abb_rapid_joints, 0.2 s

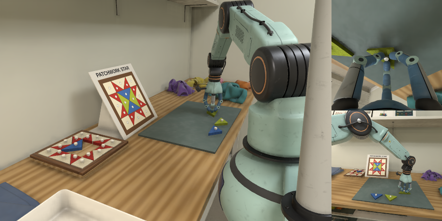R joints 62 62 63 6 53 8, 285 -579 36, 0 0 -100, 28 -96 0, 15, tips 0 -15 147, 13 8 147, -14 8 146. Torso joints 308. Base. Camera -2 550 419, 42 -85 -33, -90 -45 1
MoveAbsJ [62.4,61.6,63.2,5.9,52.9,8.2], vmax, fine, tool0;
g_MoveTo 14.6;
Set_thumb [0.0,-14.6,146.7];
Set_index [13.4,7.7,146.7];
Set_middle [-13.6,8.1,146.5];
Set_torso [308.0];
Set_base [0.0,0.0,0.0];

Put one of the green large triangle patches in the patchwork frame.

MoveAbsJ [62.4,61.7,63.1,5.8,53.0,8.2], vmax, fine, tool0;
g_MoveTo 0.0;
Set_thumb [0.0,-9.7,146.7];
Set_index [8.4,4.7,146.7];
Set_middle [-9.7,5.2,146.5];
